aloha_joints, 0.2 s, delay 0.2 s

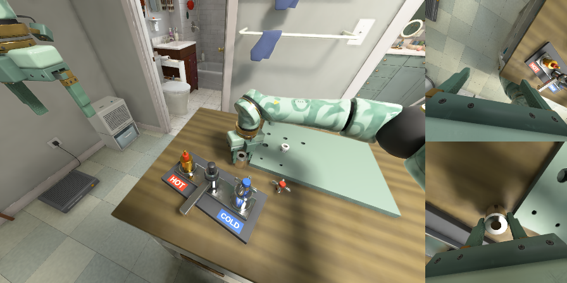R joints 104 20 -100 88 -117 98 18, 528 -69 39, 0 0 -100, 34 -94 0, 47. L joints 150 64 -115 103 164 -134 87, 436 369 272, 0 0 -100, 0 -100 0, 110. Torso joints 261. Base. Camera 181 7 441, 73 6 -69, 8 -100 0
[2.622, 1.125, -2.003, 1.790, 2.859, -2.336, 1.511, 1.00, 1.808, 0.345, -1.738, 1.529, -2.045, 1.711, 0.308, 0.43, 0.261, 0.000, 0.000, 0.000]

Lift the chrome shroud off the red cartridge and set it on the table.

[2.622, 1.125, -2.003, 1.790, 2.859, -2.336, 1.511, 1.00, 1.806, 0.345, -1.739, 1.530, -2.045, 1.711, 0.309, 0.58, 0.261, 0.000, 0.000, 0.000]
